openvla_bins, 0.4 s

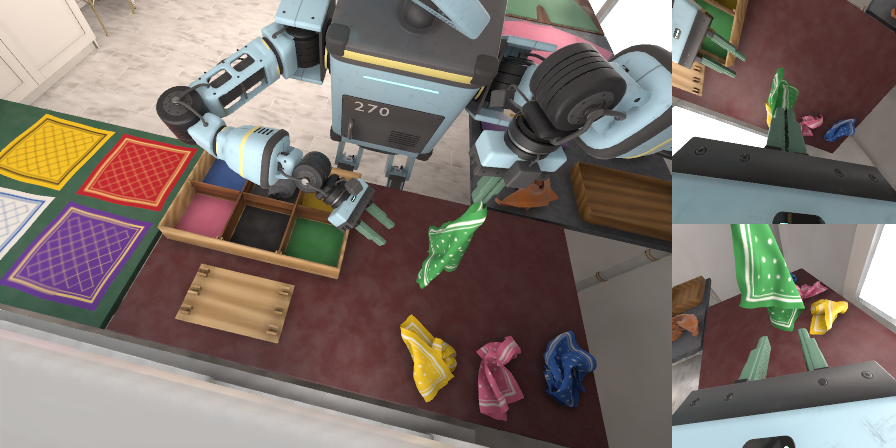R 108 18 684, 76 62 20, -47 74 -48, 40. L 253 -51 525, -9 51 86, 100 7 7, 2. Base. Camera 793, 9 -51 -86

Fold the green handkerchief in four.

133 126 126 128 129 131 93 129 128 128 131 110 97 1 128 128 128
